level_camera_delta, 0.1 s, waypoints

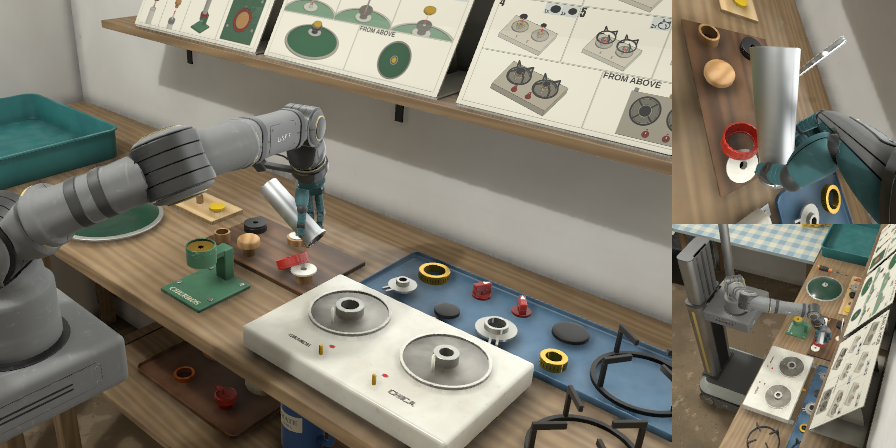R -35 574 1167, 1 96 -29, 22 28 93, 30, tips 23 18 104, 17 62 105, 2 60 104. Base. Camera 1499, 1 43 90, 100 -2 0

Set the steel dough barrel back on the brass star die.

R460480490510504523486t496537484i500472490m501487496 B500500500
